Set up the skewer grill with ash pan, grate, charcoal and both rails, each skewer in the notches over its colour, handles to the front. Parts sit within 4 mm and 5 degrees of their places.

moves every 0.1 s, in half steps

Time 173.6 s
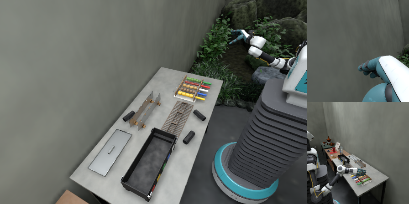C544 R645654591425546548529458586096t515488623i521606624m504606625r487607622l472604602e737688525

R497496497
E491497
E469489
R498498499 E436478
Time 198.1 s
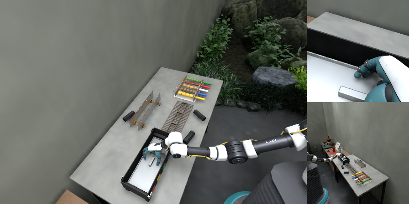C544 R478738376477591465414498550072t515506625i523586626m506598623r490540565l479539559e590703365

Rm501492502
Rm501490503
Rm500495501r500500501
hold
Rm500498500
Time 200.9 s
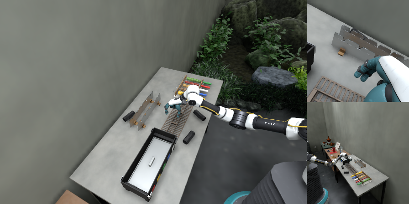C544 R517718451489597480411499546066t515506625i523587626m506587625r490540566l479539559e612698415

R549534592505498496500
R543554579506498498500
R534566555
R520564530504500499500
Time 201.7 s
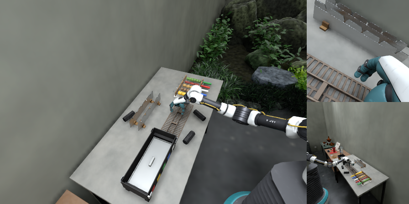C544 R526734469492598484411500545066t515506625i523587626m506587625r490540566l479539559e618697420

hold
R506516495
R509538495
R510554494502502499500
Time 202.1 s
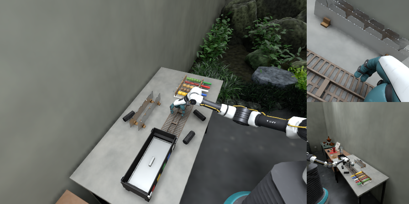C544 R527740469492598484411500545066t515506625i523587626m506587625r490540566l479539559e619699420

R507554496
R505546496
R503534497
R503516497
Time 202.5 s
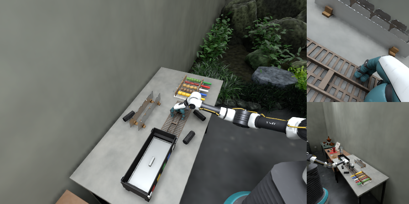C544 R527749469492599485411500546066t515506625i523587626m506587625r490540566l479539559e618702418

hold
R503496497
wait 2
Rt500504500i500497500m500495501
Rm500495501
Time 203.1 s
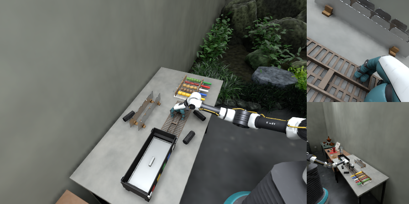C544 R527749469492599485411500546065t515507625i523586626m506586625r490540566l479539559e618702417

Rt500504500m500495500
Rt500504500i500497500m500494500
Rt500504500i500497500m500495500
Rt500504500i500497500m500495500
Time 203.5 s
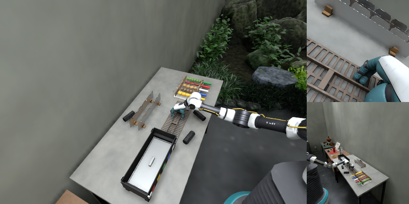C544 R527749469492599485411500546054t515512625i523582626m506580626r490540566l479539559e618702418

Rt500504500i500496500m500495500
Rt500504500i500495500m500494500
Rt500504500i500495500m500495500
Rt500504500i500494500m500500499
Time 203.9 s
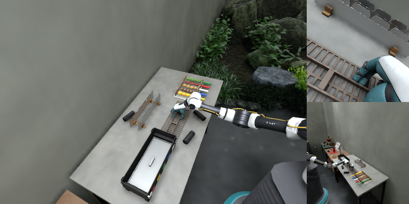C544 R527749469492599485411500546046t515515625i523577626m507576626r490540566l479539559e618702418

Rt500499500i500493500
Rt501509499i500495499m500494499r500500499
Rt501520496i499490497m499488497r500500497l500500498
Rt502528493i499486496m499485496l501500497
Ri499486497r500500497
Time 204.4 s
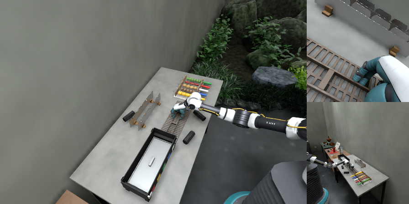C544 R527749469492599485411500546042t515518624i524575625m506575625r491540563l479539557e618702417

Rt502527493i499485497m500485496r500500497l501501497
hold
Rr500500497l500500498
Rm499485496r499500497l500500498
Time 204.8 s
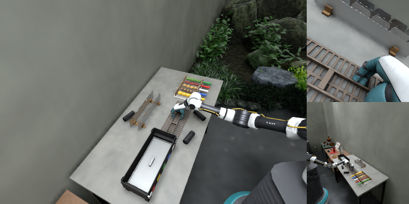C544 R527749469492599485411500546042t515518624i524575625m507575625r491540560l479539554e618702418

Rl501498502
Rm499488497
hold
Rl502499502
Rl502499502
Rl502499502
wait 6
R505496496
hold
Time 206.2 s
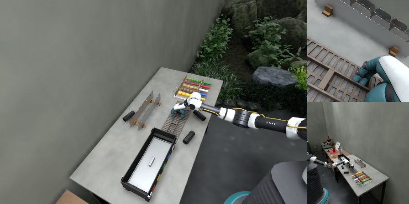C544 R527749469492599485411500546042t515518624i524575625m506575625r490540559l481536558e618702418

hold
R505470496
R505442496
R502404499
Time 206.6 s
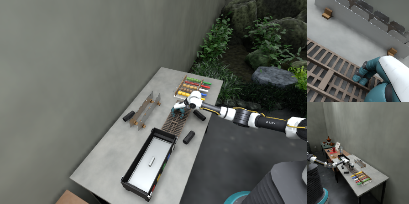C544 R527744469493599485411501546042t514518624i524575625m506576625r490540559l481536558e619701419

R503378500
R503368497
R503370495
R496378480
